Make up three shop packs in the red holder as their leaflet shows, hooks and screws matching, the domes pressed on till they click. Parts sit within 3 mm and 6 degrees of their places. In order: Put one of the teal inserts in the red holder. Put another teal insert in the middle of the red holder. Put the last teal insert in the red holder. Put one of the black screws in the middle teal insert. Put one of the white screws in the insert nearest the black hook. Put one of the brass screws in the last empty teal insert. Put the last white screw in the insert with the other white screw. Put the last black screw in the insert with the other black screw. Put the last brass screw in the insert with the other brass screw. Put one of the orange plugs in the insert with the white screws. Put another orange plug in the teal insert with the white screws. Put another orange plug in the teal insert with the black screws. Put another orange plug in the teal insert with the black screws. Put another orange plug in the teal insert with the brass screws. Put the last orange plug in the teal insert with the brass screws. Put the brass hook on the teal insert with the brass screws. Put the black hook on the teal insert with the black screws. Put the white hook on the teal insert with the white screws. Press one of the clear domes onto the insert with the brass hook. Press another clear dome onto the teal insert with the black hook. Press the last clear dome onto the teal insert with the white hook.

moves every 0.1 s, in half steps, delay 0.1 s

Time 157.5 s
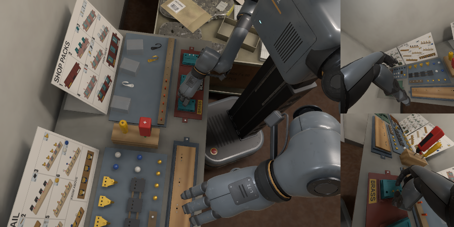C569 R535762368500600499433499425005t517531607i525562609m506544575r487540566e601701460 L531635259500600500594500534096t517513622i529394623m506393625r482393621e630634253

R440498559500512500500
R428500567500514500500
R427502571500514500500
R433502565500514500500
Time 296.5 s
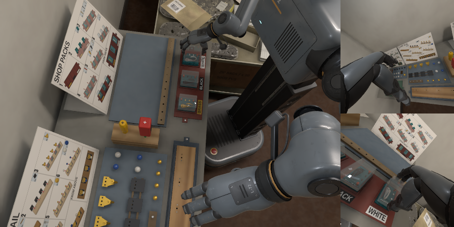C569 R542755424498600499401498511071t517504624i528591625m506592624r486543556e612670490 L531635260500600500594500534096t517513622i529394623m506393625r482393621e630634253

R500510500
R500504500
R500502500
hold
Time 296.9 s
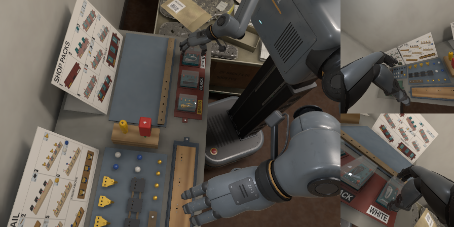C569 R542757424498600499401498511071t517504624i528591625m506592624r486543556e612671490 L531635259500600500594500534096t517513622i529394623m506393625r482393621e630634253

hold
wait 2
R497502501
R495502502500502500500
R497504503e493502502
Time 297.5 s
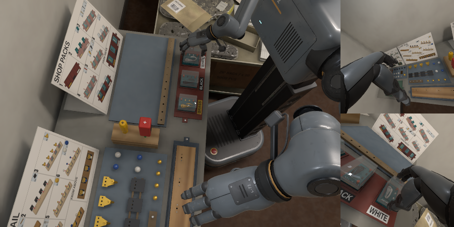C569 R541757424498600499401498511071t517504624i528591625m506592624r486543556e612671489 L531635259500600500594500534096t517513622i529394623m506393625r482393621e630634253

R499506502
R500508500
R500508500
R500508500
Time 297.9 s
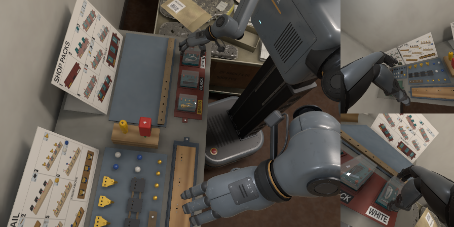C569 R541759424498600499401498512071t517504624i528591625m506592624r486543556e611672490 L531635260500600500594500534096t517513622i529394623m506393625r482393621e630634253

R500508500
hold
R500502500
hold
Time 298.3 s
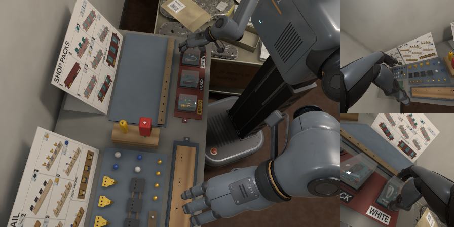C569 R541760424498600499401498512071t517503624i528591625m506592624r486543556e611672489 L531635260500600500594500534096t517513622i529394623m506393625r482393621e630634253

hold
hold
hold
R500504500
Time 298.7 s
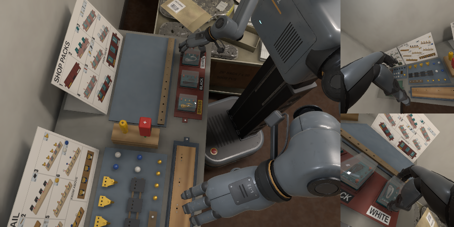C569 R541760424498600499401498512071t517503624i528591625m506592624r486543556e611672489 L531635260500600500594500534096t517513622i529394623m506393625r482393621e630634253

R500510500
R502514501
R502520501
R502524501
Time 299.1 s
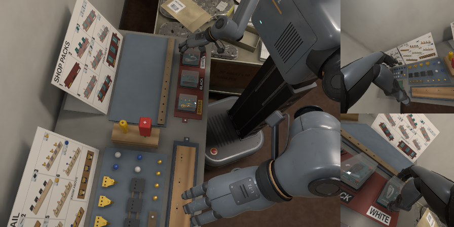C569 R541761424497600499401497512071t516503623i528591624m506591624r486543556e611673489 L532635259500600500594500534096t517513622i529394623m506393625r482393621e630634253

R501526503t503540494m500482498
hold
hold
hold
R501518503
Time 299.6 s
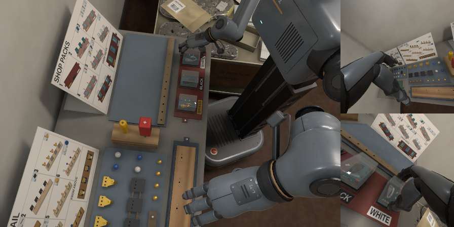C569 R541761424497600499401497512071t515503623i528590624m506591624r486543556e611673488 L532635259500600500594500534096t517513622i529394623m506393625r482393621e630634253

R501512503
R501508503
R502504501t502531497i499485500m500487499
Rt501510500i500495500m500495500
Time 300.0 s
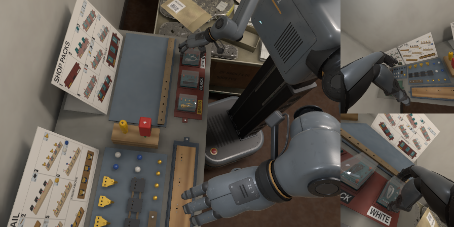C569 R541761424498600499401498512071t515503623i528591624m506591624r486543556e611673489 L531635259500600500594500534096t517513622i529394623m506393625r482393621e630634253

Rt500499500i500501500m500501500
Rt500499500i500501500
Rt500498500i500501500m500501500
Rt500498500i500502500m500502500
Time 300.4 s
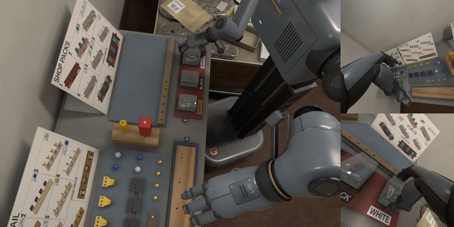C569 R541761424498600499401498512077t515500623i528593624m506593624r486543556e611673488 L531635259500600500594500534096t517513622i529394623m506393625r482393621e630634253

Rt500494500i500505500m500505500r500499502
Rt501492500i501507501m500509501r500499505
Rt501494500m500506500r500499505
Rt501498500i500502500m500502500r500499505
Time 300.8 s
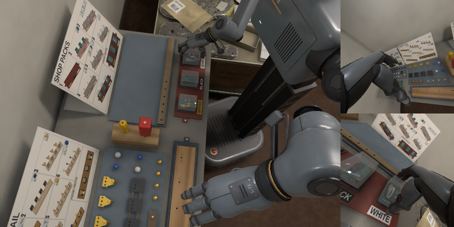C569 R541761424498600499401498512092t516492623i529601625m506601625r487542560e611673488 L531635259500600500594500534096t517513622i529394623m506393625r482393621e630634253

R499498502t501501501r500499505
R500486500r500499504
R500474500r500499503
R500468500e496484511
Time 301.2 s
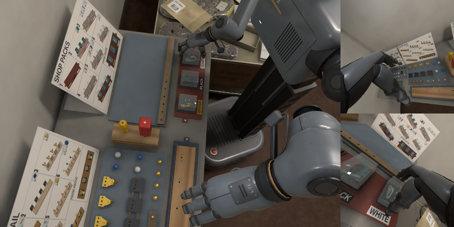C569 R541758424498600499401498512091t517493624i528600625m506600624r487541566e611671489 L531635260500600500594500534096t517513622i529394623m506393625r482393621e630634253

R500470500
R500480500
R499488502
hold
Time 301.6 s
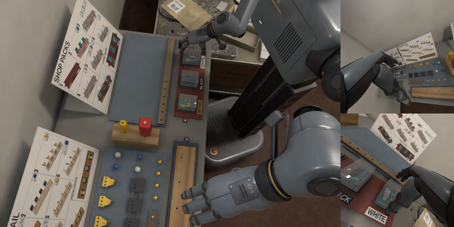C569 R541753424498600499401498512090t517493624i528600625m506600624r487540566e611669491 L531635260500600500594500534096t517513622i529394623m506393625r482393621e630634253

hold
hold
R501484498
R500466500
R489450500
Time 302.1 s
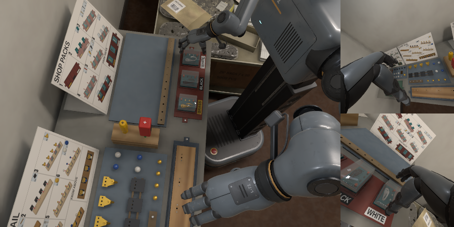C569 R541751424498600499401498512090t517493624i528600625m506600624r487540566e612667492 L531635260500600500594500534096t517513622i529394623m506393625r482393621e630634253

R478440502e485478518
R471450504e479484516
R471470504
R478484500
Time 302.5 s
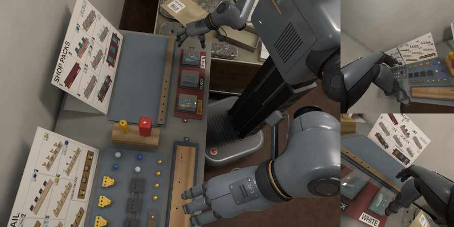C569 R536740425498600499401498512090t517493624i528600625m506600624r487540566e608664495 L531635259500600500594500534096t517513622i529394623m506393625r482393621e630634253

R489492500
R496496500
hold
hold
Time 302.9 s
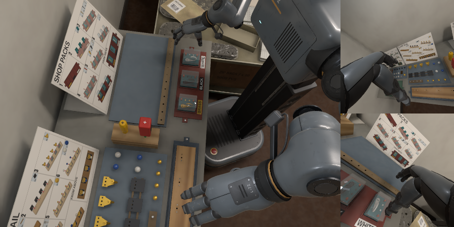C569 R534738425498600499401498512090t517493624i528600625m506600624r487540566e607664495 L531635259500600500594500534096t517513622i529394623m506393625r482393621e630634253

hold
hold
hold
R500500500
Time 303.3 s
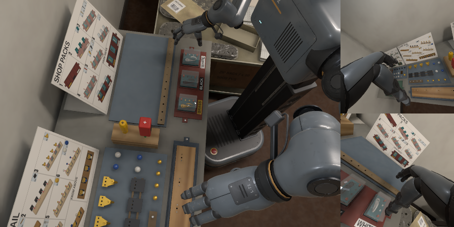C569 R534738425498600499401498512090t517493624i528600625m506600624r487540566e607664495 L531635260500600500594500534096t517513622i529394623m506393625r482393621e630634253

hold
hold
hold
hold
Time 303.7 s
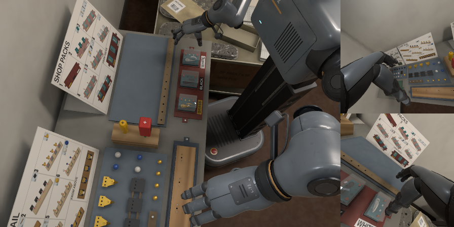C569 R534738425498600499401498512090t517493624i528600625m506600624r487540566e607664495 L531635260500600500594500534096t517513622i529394623m506393625r482393621e630634253

done
